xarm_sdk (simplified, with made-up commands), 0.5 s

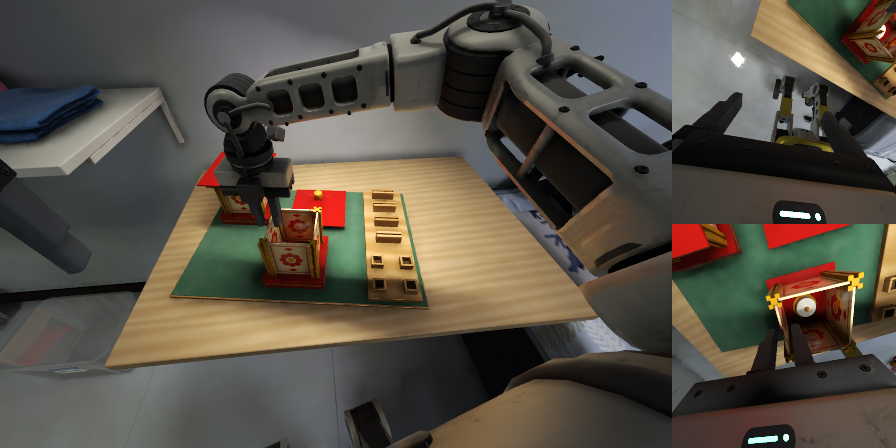R 470 -14 910, 0 0 -100, -38 -92 0, 21. L 287 186 1089, 0 0 -100, 0 -100 0, 110. Base. Head -19 46. Camera 116 -27 1236, 66 -23 -72, -33 -94 0
right.set_servo_cartesian([470.3, -14.4, 909.6, 180.0, 0.3, -22.4])
right.set_gripper_position(163)
left.set_servo_cartesian([287.0, 185.9, 1089.2, 179.9, 0.0, 0.1])
left.set_gripper_position(850)
base.move(0.0, 0.0, 0.0)
head.move(-19.4, 45.8)

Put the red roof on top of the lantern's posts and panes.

right.set_servo_cartesian([535.7, -78.0, 916.8, 180.0, 0.3, -22.4])
right.set_gripper_position(249)
base.move(-0.1, 0.0, 0.0)
